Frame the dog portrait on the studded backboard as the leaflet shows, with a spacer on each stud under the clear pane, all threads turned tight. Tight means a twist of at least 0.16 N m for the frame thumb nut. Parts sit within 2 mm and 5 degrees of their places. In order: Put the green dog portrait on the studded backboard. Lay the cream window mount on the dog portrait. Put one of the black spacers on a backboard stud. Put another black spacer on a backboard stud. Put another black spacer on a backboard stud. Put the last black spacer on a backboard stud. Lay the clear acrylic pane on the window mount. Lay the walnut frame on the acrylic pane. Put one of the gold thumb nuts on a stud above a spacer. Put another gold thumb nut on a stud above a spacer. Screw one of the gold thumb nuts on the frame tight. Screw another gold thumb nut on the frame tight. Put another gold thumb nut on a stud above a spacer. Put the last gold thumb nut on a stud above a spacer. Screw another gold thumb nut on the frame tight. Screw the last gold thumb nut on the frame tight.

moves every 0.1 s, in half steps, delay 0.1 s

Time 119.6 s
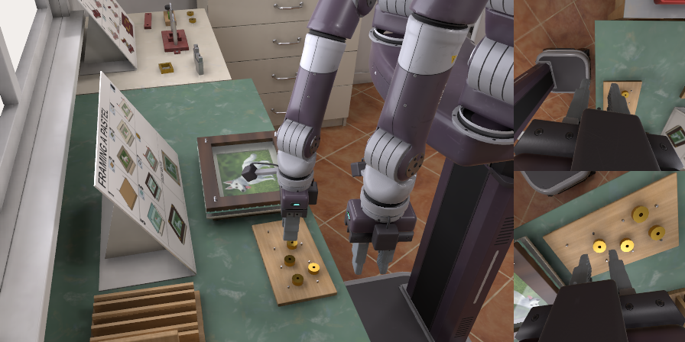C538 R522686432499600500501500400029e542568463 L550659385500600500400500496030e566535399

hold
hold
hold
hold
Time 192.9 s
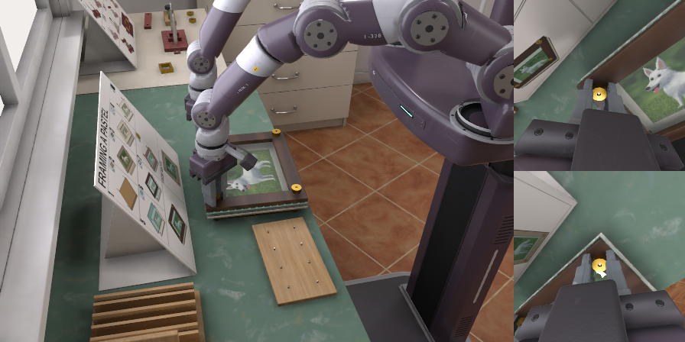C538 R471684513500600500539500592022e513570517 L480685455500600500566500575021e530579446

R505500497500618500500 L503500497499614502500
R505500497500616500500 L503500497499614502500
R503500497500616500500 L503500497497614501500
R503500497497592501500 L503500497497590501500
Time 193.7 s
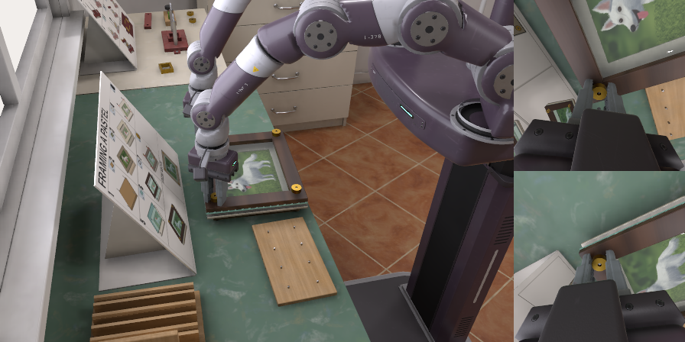C538 R471684513500600500600500491022e513571517 L480685455500600500593500462021e530579446

Le514516496
hold
hold
hold
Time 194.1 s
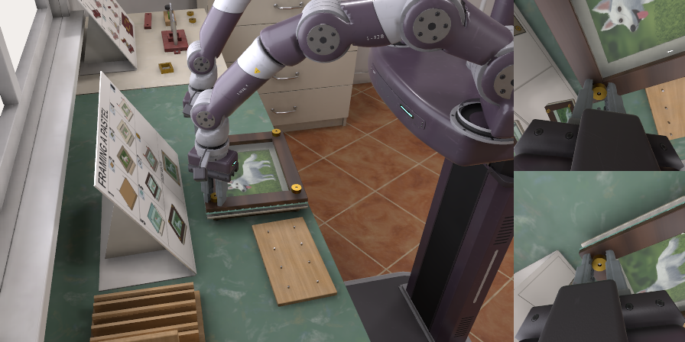C538 R471684513500600500600500491022e513571517 L480685455500600500593500462021e532580446

R503498499500532500500 L504500499500532500500
R503498499500560500500 L504500499499560502500
R503498499500550500500 L503500499500548500500
hold
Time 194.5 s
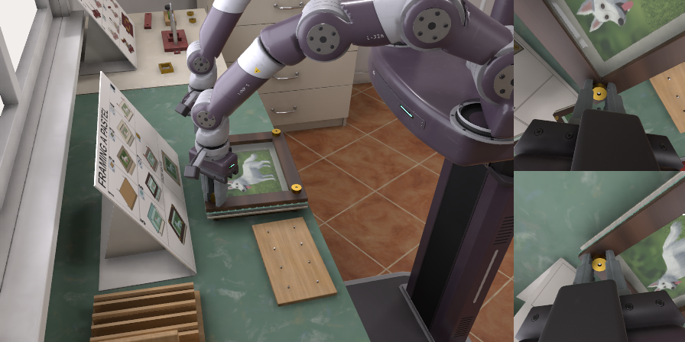C538 R471684513500600500594500465021e513571517 L481685455500600500580500440021e532580446

L503500497
hold
R503498499500506500500
R503498499500534500500
R503498499500560500500
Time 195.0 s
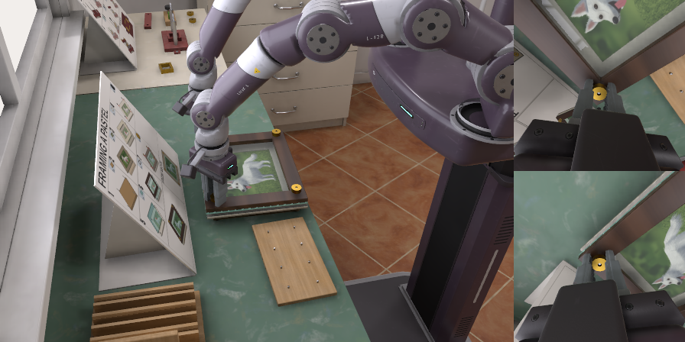C538 R471684513500600500592500462021e513571517 L481685455501600500578500438020e531580446

R503498499500548500500
hold
hold
hold
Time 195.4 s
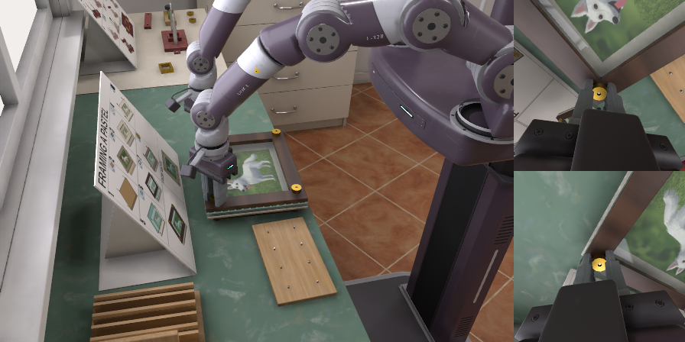C538 R471684513501600500577500436021e513571517 L481685455501600500578500437020e531580446

R503498499500500500510
hold
hold
R503498499
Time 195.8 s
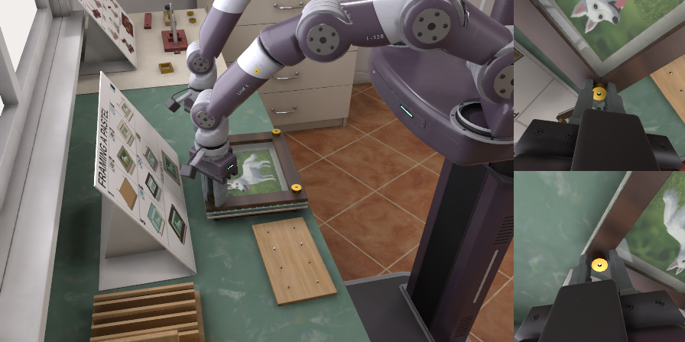C538 R471684513501600500577500436031e513571517 L481685455501600500578500437020e531580446

R503498499500474500500
R503498499502428501500
R503498499501392503500
R503498499500378500500
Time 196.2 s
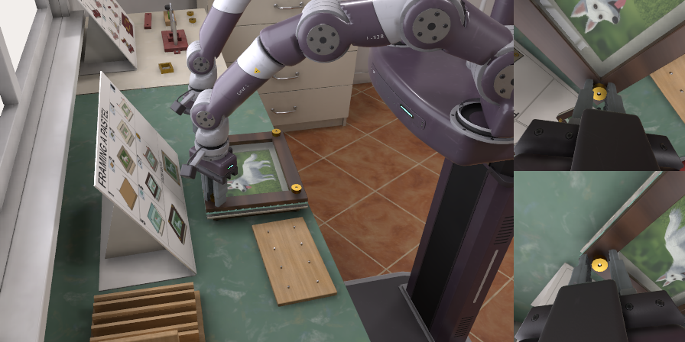C538 R471684513500600501589500455031e513571517 L481685455501600500578500437020e531580446

R503498499500378500500
R501498498502378501500
R503498499502378501500
R503498499500378500500
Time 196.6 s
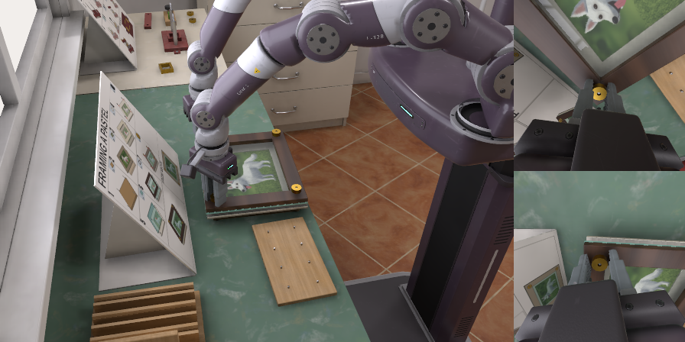C538 R471684513500600500592500540031e513570517 L481685455501600500578500437020e531580446

R503498499500378500500
R503498499502380501500
R503498499502404501500
R501498498500452500500
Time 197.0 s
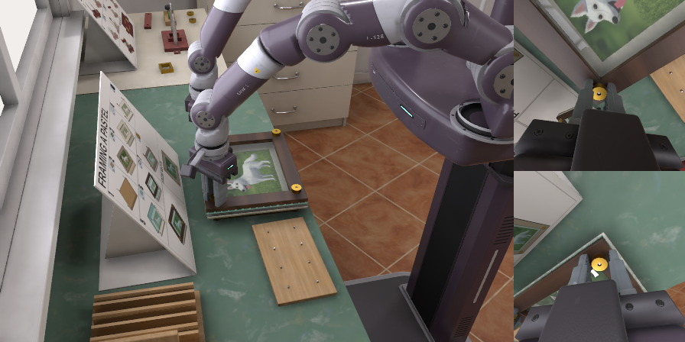C538 R472684513500600500518500598031e513570517 L481685455501600500578500437020e531580446

R501498498500486500469
hold
hold
hold
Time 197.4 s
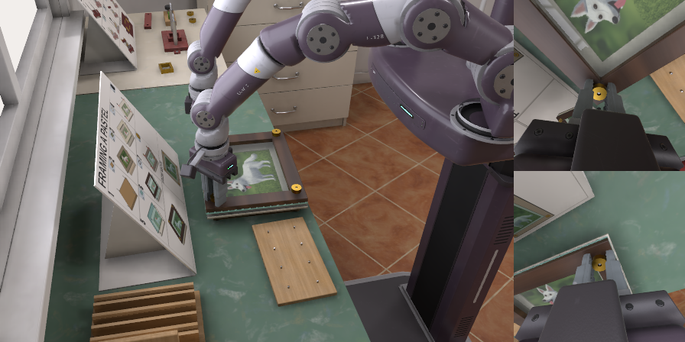C538 R471684513500600500506500600022e513571517 L481685455501600500578500437020e531580446

R503498499500520500500
R503498499500552500500
R503498499500556500500
R503498499500532500500
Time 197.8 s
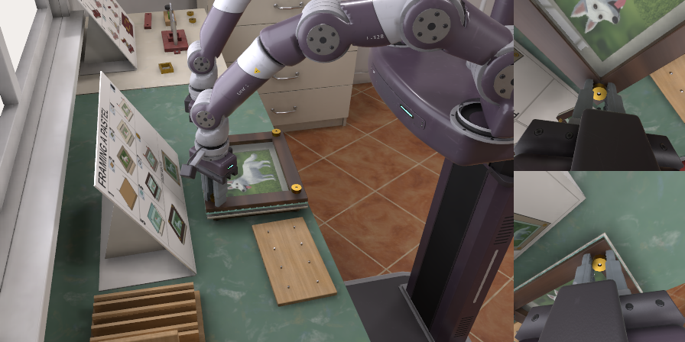C538 R471684513500600500522500598021e513571517 L481685455501600500578500437020e531580446

hold
hold
R503498499500534500500
R503498499500562500500
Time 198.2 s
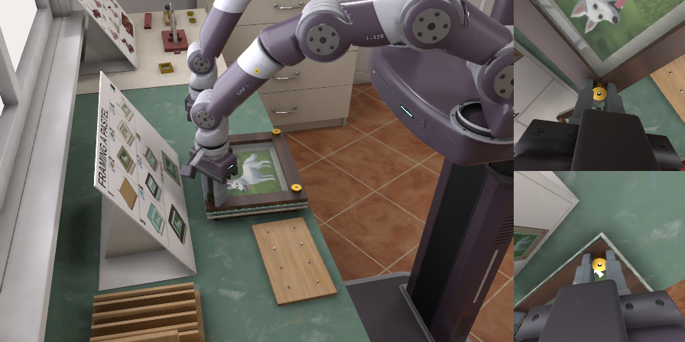C538 R471684513500600500537500593022e513571517 L481685455501600500578500437020e531580446

R503498499500550500500
hold
hold
hold
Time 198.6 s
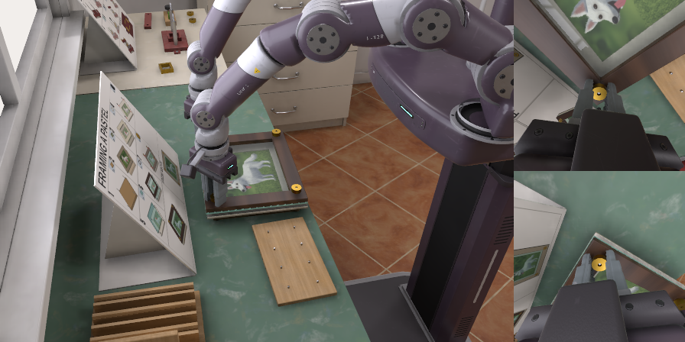C538 R471684513500600500561500579022e513571517 L481685455501600500578500437020e531580446

R503498499500526500500
R503498499500552500500
R503498499499562502500
R503498499499558502500
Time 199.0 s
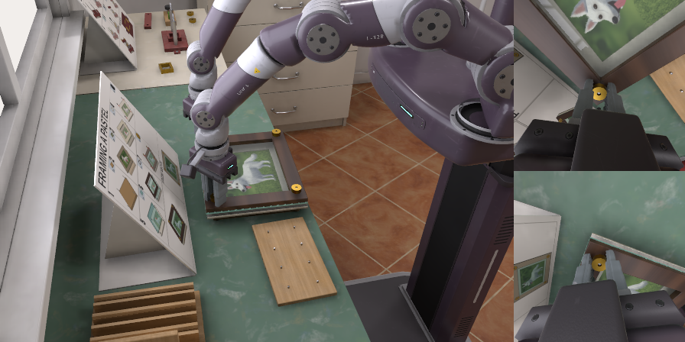C538 R471684513500600500578500563022e513571517 L481685455501600500578500437020e531580446

R503498499500536500500
R503498499500516500500
hold
hold
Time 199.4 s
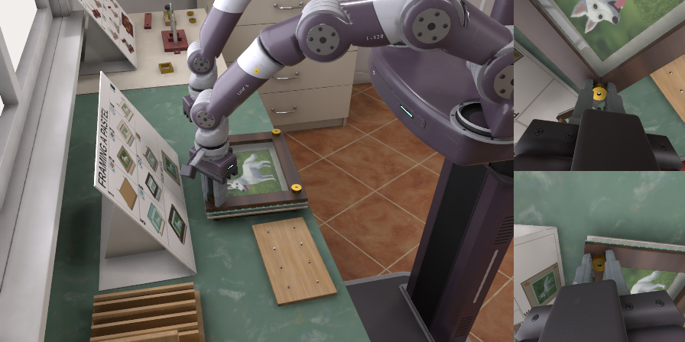C538 R471684513500600500589500545021e513571517 L481685455501600500578500437020e531580446

R503498499500514500500 L503500497499512502500
R503498499500530500500 L503500497499528502500
R503498499500544500500 L503500497500544500500
R503498499500552500500 L503500497500550500500
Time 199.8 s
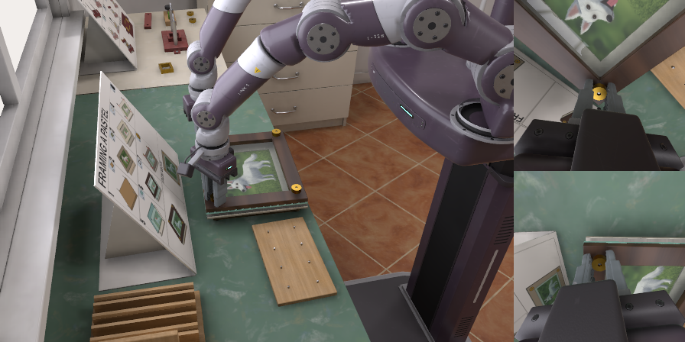C538 R471684513500600500595500533022e513571517 L481685455500600500569500428021e532580446

R503498499500544500500 L503500497500546500500
R503498499500532500500 L505500497500534500500
R503498499500518500500 L505500497500518500500
R503498499499508502510 L505500497500506500510
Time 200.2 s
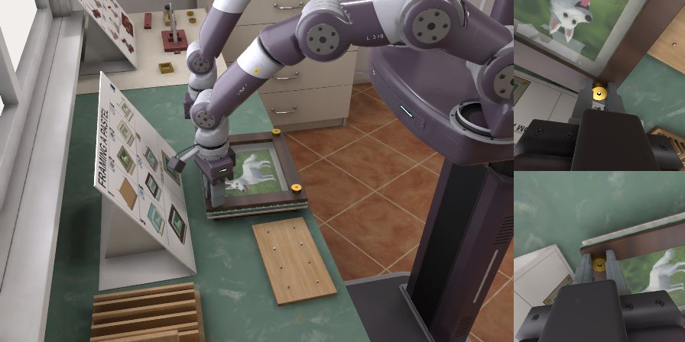C538 R471684513500600500600500505022e513571517 L480685455500600500547500412021e531580446

R503498499499502502508 L505500497500502500509
hold
L503500499
R501494498 L503496499
R503474499 L503476499
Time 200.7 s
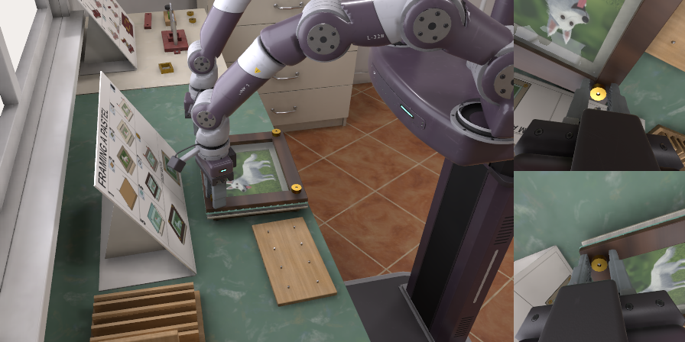C538 R472684513500600500600500503030e513571517 L481685455500600500545500411030e532580446

R506452500502496501500 L506454496502496501500
R524442510500480500500 L521448482500480500500
R546444522501464498530 L537454466501462498525
R558448530501454498500 L546462458501452498500
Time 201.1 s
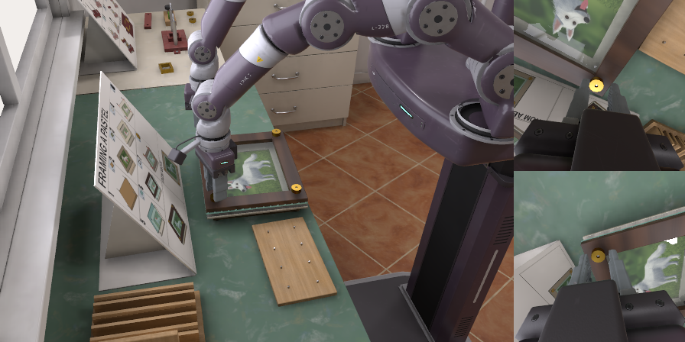C538 R473677514500600500600500509030e515563518 L482678453500600500550500413030e533573445

R561450531501450498500 L549468455501450498528
R563452534501448498500e531440521 L552470452499448497500e511476485
R564452534501448498500 L552470452499448497500
R565454532501450498500 L554468453500448500500
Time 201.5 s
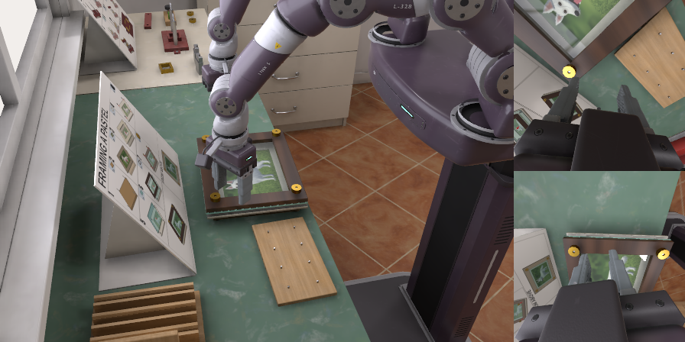C538 R485666520500600500591500542041e523550522 L492671444501600501577499436060e538562439

R567454533501450498500 L558470454501448498500
R569452534502448501500 L556468453499448497500
R568454531502450501500 L556470453499448497500
R557462525501458498500 L557470456498448499500
